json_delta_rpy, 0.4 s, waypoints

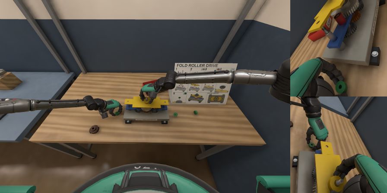R 464 -9 148, -3 4 -100, 61 79 1, 29, tips 14 24 124, 24 67 125, 6 68 125, -10 42 56, -22 42 51. L 457 198 16, 0 1 -100, -70 72 1, 23, tips 15 -26 125, 24 -65 126, 7 -65 126, -10 -40 66, -21 -39 60. Base. Head 0 47. Camera 91 0 604, 66 0 -75, 0 -100 0

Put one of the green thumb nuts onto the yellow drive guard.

{"right": {"position": {"x": -0.2, "y": 0.6, "z": -4.1}, "rotation": {"roll": -1.3, "pitch": -0.2, "yaw": 0.0}, "grip": 0.14, "thumb": {"thumb_x": 1.8, "thumb_y": 16.6, "thumb_z": -4.1}, "index": {"index_x": -1.3, "index_y": -8.6, "index_z": -2.2}, "middle": {"middle_x": -0.2, "middle_y": -8.0, "middle_z": -2.9}, "ring": {"ring_x": -0.5, "ring_y": -0.5, "ring_z": 0.5}, "little": {"little_x": 0.4, "little_y": 0.0, "little_z": 0.0}}, "left": {"position": {"x": 0.0, "y": 0.0, "z": 0.9}, "grip": 0.07, "thumb": {"thumb_x": 0.4, "thumb_y": -12.2, "thumb_z": -3.1}, "index": {"index_x": -0.9, "index_y": 6.9, "index_z": -1.8}, "middle": {"middle_x": -0.9, "middle_y": 5.7, "middle_z": -1.9}, "ring": {"ring_x": 0.0, "ring_y": 0.0, "ring_z": -2.0}, "little": {"little_x": 0.0, "little_y": 0.0, "little_z": -2.0}}, "base": {"forward": 0.1, "left": 0.1, "turn_left": 0.0}, "head": {"pan": 0.0, "tilt": -0.1}}
